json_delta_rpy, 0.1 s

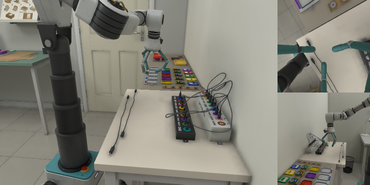R 411 182 114, -9 11 -99, 65 -74 -14, 47, tips 0 -30 167, 26 15 167, -26 15 167. Base. Camera 611 -817 426, -24 90 -38, 97 25 0

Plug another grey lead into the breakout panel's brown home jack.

{"arm": {"position": {"x": -15.2, "y": 5.1, "z": -9.8}, "rotation": {"roll": 1.4, "pitch": 1.0, "yaw": -3.8}}}
